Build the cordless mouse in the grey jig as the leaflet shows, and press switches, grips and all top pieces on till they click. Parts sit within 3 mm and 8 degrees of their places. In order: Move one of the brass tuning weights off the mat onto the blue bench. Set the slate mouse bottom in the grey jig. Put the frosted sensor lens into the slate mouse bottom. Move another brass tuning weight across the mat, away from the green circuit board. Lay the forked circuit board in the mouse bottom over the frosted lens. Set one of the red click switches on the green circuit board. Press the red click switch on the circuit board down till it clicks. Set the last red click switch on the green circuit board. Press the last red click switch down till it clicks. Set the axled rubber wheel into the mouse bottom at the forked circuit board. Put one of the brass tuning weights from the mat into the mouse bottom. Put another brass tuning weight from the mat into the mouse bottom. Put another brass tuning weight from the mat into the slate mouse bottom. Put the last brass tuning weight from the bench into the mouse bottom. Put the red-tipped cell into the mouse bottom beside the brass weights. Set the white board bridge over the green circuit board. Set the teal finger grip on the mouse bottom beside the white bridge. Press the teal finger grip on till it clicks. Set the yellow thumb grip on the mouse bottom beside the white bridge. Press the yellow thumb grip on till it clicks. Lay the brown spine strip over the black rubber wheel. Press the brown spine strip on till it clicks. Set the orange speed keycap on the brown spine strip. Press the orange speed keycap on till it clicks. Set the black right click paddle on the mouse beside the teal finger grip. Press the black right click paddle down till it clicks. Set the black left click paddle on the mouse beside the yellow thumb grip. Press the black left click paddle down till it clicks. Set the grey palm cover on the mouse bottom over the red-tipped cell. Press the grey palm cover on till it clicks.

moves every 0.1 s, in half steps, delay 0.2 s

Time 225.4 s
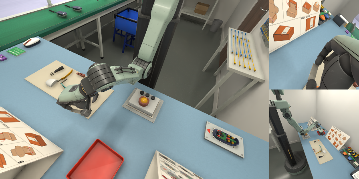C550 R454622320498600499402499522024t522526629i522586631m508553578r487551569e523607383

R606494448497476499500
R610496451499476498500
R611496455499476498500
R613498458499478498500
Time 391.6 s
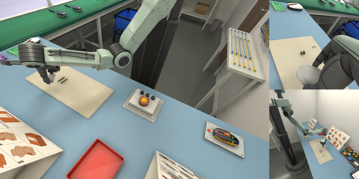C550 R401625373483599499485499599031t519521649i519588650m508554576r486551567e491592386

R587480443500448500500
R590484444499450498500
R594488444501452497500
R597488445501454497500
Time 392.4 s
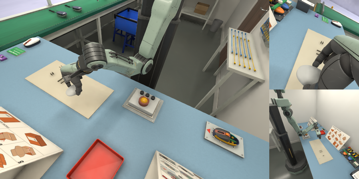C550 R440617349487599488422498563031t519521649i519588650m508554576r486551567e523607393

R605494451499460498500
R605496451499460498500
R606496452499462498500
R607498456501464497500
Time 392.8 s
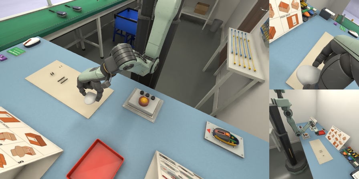C550 R463615338491599485407497536031t519521649i519588650m508554576r486551567e534610399

R607498456500464496500
R608498458499464496500
R611498459499464498500
R613500460501464497500
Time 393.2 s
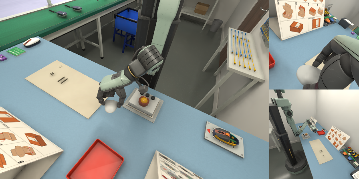C550 R486614328496599484400497509031t519521649i519588650m508554576r486551567e540611404

R612502463500466496500
R613502465499466496500
R615502466499466498500
R616502468501468497500
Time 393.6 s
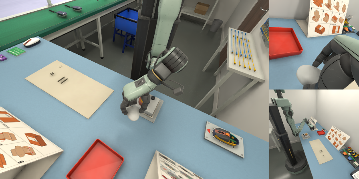C550 R511614320500599484402497482031t519521649i519588650m508554576r486551567e544612406

R615504470501468497500
R615504470501468497500
R618504473501470497500
R619506475499470498500
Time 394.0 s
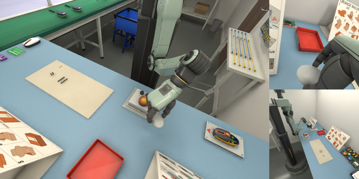C550 R540614313504599485410497456031t519521649i519588650m508554576r486551567e547612405

R618506478499470498500
R619508480501470497500
R619508480501472497500
R619510481501474497500
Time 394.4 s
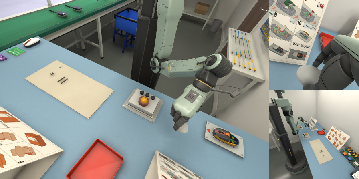C550 R565615308506599487422497437031t519521649i519588650m508554576r486551567e552611401

R623512484501474497500
R622514489499474498500
R621514492499476498500
R621518492501478497500
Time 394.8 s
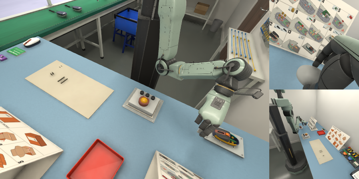C550 R592617305509599489436497423031t519521649i519588650m508554576r486551567e559609396

R620522494500480496500
R619528497499482496500
R618536499499486498500
R608544503500492496500
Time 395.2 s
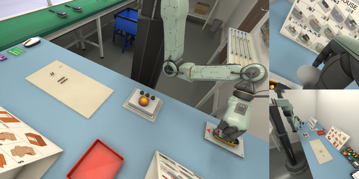C550 R615620304510599491448497415031t519521649i519588650m508554576r486551567e568606392

R579546506
R546542503500502496500
R520526501
hold
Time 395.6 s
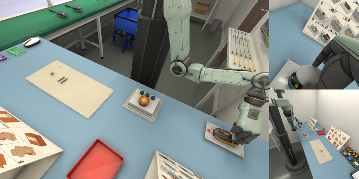C550 R638630305512599491454498411031t519521649i519588650m508554576r486551567e577603390

hold
hold
R501510497
R500520496502502499500
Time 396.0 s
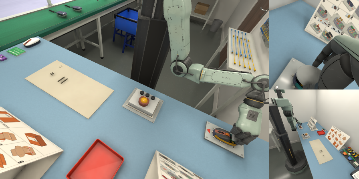C550 R639633305513599491453498412031t519521649i519588650m508554576r486551567e578603390

R499522496
R499518498
R500514500
R500510500
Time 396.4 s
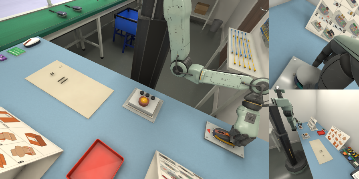C550 R639636304513599492452500412031t519521649i519588650m508554576r486551567e578603390

R498506501
R496504501
hold
Rt501511498i501489498
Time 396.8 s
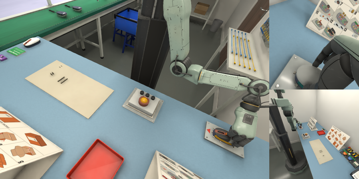C550 R639639304513599492452499412030t519521649i519588650m508554576r486551567e577603390

hold
hold
Rt501506499i501495499
Rt500500501i501500500
